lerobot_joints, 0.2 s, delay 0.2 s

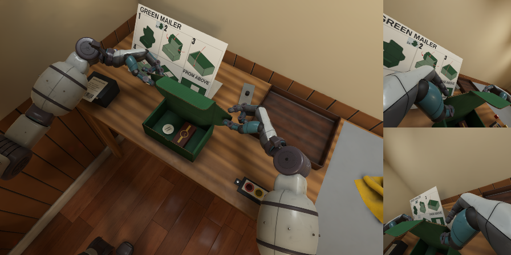R joints 32 34 -21 96 90 -48 20, 690 -111 178, -13 90 -42, 99 15 1, 16, tips 21 33 153, 23 84 155, 9 54 93. L joints 27 25 2 92 85 -68 13, 685 213 170, -12 -90 -42, -99 13 1, 16, tips 22 -32 153, 23 -83 155, 9 -55 92. Torso joints 543. Camera 264 -209 832, 42 25 -87, 55 -83 3
{"right_j1.pos": 31.7, "right_j2.pos": 34.4, "right_j3.pos": -20.6, "right_j4.pos": 96.2, "right_j5.pos": 90.0, "right_j6.pos": -48.3, "right_j7.pos": 20.2, "right_grip.pos": 13, "right_thumb_x.pos": 21.5, "right_thumb_y.pos": 32.9, "right_thumb_z.pos": 153.3, "right_index_x.pos": 23.3, "right_index_y.pos": 83.7, "right_index_z.pos": 154.6, "right_middle_x.pos": 8.7, "right_middle_y.pos": 54.0, "right_middle_z.pos": 93.0, "left_j1.pos": 26.8, "left_j2.pos": 25.0, "left_j3.pos": 2.0, "left_j4.pos": 92.4, "left_j5.pos": 84.6, "left_j6.pos": -68.5, "left_j7.pos": 13.4, "left_grip.pos": 14, "left_thumb_x.pos": 21.7, "left_thumb_y.pos": -32.5, "left_thumb_z.pos": 153.3, "left_index_x.pos": 22.9, "left_index_y.pos": -83.4, "left_index_z.pos": 155.0, "left_middle_x.pos": 8.7, "left_middle_y.pos": -54.7, "left_middle_z.pos": 92.5, "t1.pos": 543.5}

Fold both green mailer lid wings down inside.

{"right_j1.pos": 31.6, "right_j2.pos": 34.5, "right_j3.pos": -20.6, "right_j4.pos": 96.3, "right_j5.pos": 90.0, "right_j6.pos": -48.3, "right_j7.pos": 20.2, "right_grip.pos": 6, "right_thumb_x.pos": 21.5, "right_thumb_y.pos": 39.4, "right_thumb_z.pos": 153.3, "right_index_x.pos": 23.3, "right_index_y.pos": 79.7, "right_index_z.pos": 154.6, "right_middle_x.pos": 8.7, "right_middle_y.pos": 54.1, "right_middle_z.pos": 93.2, "left_j1.pos": 26.8, "left_j2.pos": 24.9, "left_j3.pos": 1.9, "left_j4.pos": 92.4, "left_j5.pos": 84.6, "left_j6.pos": -68.4, "left_j7.pos": 13.5, "left_grip.pos": 6, "left_thumb_x.pos": 21.6, "left_thumb_y.pos": -38.9, "left_thumb_z.pos": 153.3, "left_index_x.pos": 23.9, "left_index_y.pos": -77.1, "left_index_z.pos": 155.1, "left_middle_x.pos": 8.7, "left_middle_y.pos": -54.6, "left_middle_z.pos": 92.6, "t1.pos": 543.5}
